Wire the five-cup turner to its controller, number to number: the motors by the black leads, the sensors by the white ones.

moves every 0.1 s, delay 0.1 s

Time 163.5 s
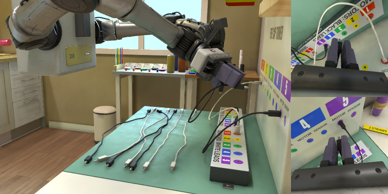C513 R559524415569546444437500422011e465472398 L568542488521597489587487547011e533489571

R514501524500480500500 L517516475483491497500
R513502524500481500500 L514526474483491497500e499522493
R514505522500482500500 L511531476484492498500
R517512517500485500500 L508531482488495499500
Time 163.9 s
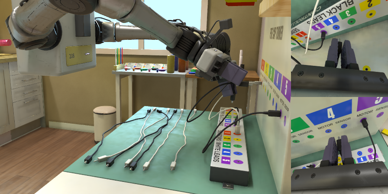C513 R564525425582546465461500408011e465473397 L575552478527592470580497560011e533498567

R519518510500489500500 L505527489493497499500
R519521503500494500500 L502517495
R518521497 L501508498
R514517496
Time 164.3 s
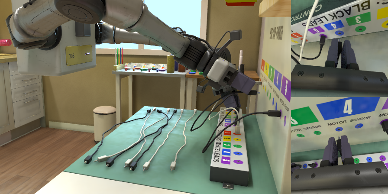C513 R572534427585546474471500404011e470479400 L576559475528589465578500562011e532504566

R509511497 L500501500500500500500
R504506499
hold
hold
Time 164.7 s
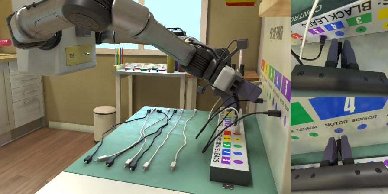C513 R575537427585546474471500404011e472481401 L576560475528589465578500562011e532504566

hold
hold
hold
hold
L501500499
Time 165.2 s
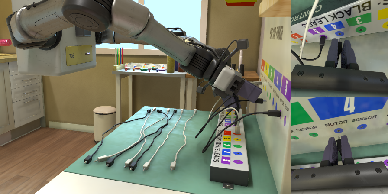C513 R575537427585546474470500404011e472481401 L576560475528589465578500562011e532504566

hold
hold
hold
R505500498 L499504500499500500500
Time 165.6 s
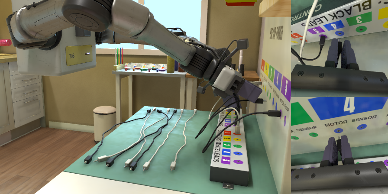C513 R575537427585546474470500404011e472481401 L576560475528589465578500562011e532504565

R509499497 L499508500
R509499497 L500509500
R507500498e503497504 L501507500
R506500498500500499500 L500506500
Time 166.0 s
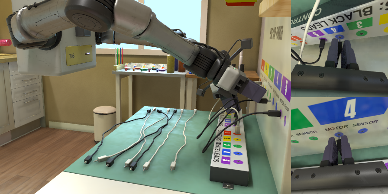C513 R578536425585546474470500404011e473481403 L576562475528589464578500562011e532506565

R506499498 L500507501
R507499497500500499500 L500508501501500500500
R509497496500500498500 L500511502502500501500
R510497495 L499512503503500502500
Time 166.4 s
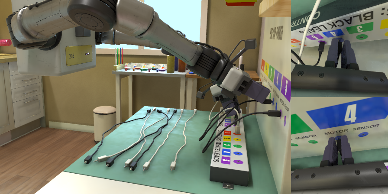C513 R580537425585545474471500404011e474481404 L576565475529589464578500562011e531507565

R510496495499500497500 L499512503503500503500
R505497497499501498500 L499506502502500501500
R502499498499501500500 L499502501500500500500e501497500
R501499499 L499501501
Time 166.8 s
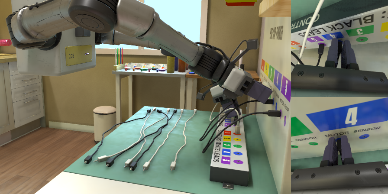C513 R580537425585545474471501404011e475481404 L576565475529589464579500562011e531507565

hold
hold
R501499499500500499510 L500501501501500500510
R501499499500500499509 L500501501501500500509
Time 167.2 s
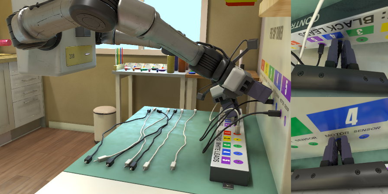C513 R580537425585545474471500404011e475481404 L576565475529589464579500562011e531507565

hold
hold
hold
hold
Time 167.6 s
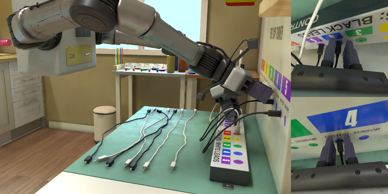C513 R581536425585545474471501404020e475481404 L576566475529589464578500562020e531507565

R499499500 L499498499
R495495502 L498490501
R489489503 L497480504
R481480504500501500500 L495466508
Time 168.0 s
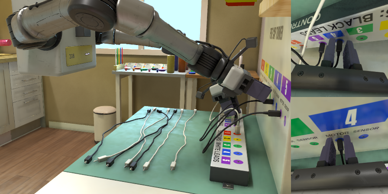C513 R578534425585545474470501404020e473480403 L575562475529589464579500562020e532505566

R474474504500503500510 L492455511500500501510
R473476497500509500500 L488452516503501501500
R475483488500515501500e493493496 L485459520508503502500e502468516
R480490481500518501500e495489499 L483476523513506503500
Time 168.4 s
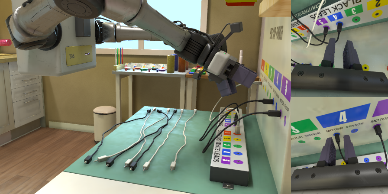C513 R568525424582545464459500409023e467474399 L571544482527591468580498560023e534493574

R484496479500519500500 L481491524516507504500
R485499479500520500500 L481502525518508504500
R483502481500520500500 L481505525518508504500
R482500482500520500500 L482505526518508504500
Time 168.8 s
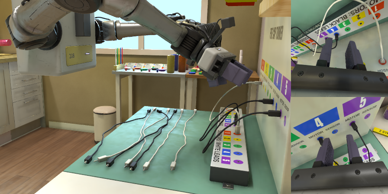C513 R561524415569545443436501423030e467472399 L563542492520597488586489550030e533487576

R481500483500520500500 L484503526518508504500
R480500485500520500500 L485501526519508504500
R478501486500520500500 L485499526519508504500
R477503488500520501500e503499503 L485497525518508504500
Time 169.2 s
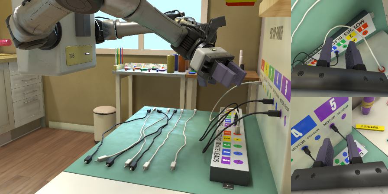C513 R552524409550545426417501445030e467472400 L556542503514598512592482535030e533484576

R476507490500520501500e504501504 L486497525518508504500e499488498
R475516492500520500500e506508503 L488496525518508504500e498487497
R474526493500520500500e507514502 L490498525518508504500
R474532495500520500500 L492505524518508504500
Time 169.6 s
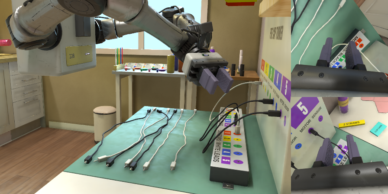C513 R542530405526546415404501471030e470475401 L551541513512593535596481519030e532479576

R474534497500520500500 L494513522518508504500
R473535499500520500500 L497518520518508504500
R473536501500520500500 L500520519517508503500
R473536504500520501500 L502520518517508503500e498500483
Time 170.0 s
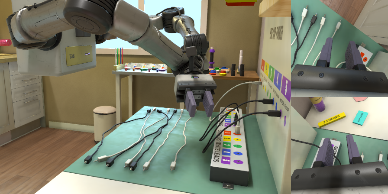C513 R531545404501546411400501499030e473485402 L550548522512582556599483503030e532482572

R474535506500519501500 L503519517518508503500e497499479
R475535507500518500500e507523506 L504517515518508503500e497503480
R477534506500517500500e509516508 L504517514518508504500
R485528505500511500500e509512509 L505515514517508504500
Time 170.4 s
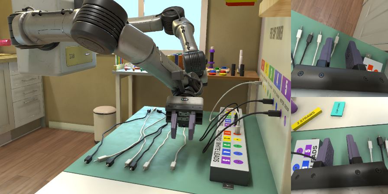C513 R521558406480545413403500523030e475493403 L551554528516568572599488489030e532482566

R494520503501505500500 L505514512517508503500
R498510501 L506515510516507503500
L505515507514506503500
R500500499500500500500 L503515504509504502500
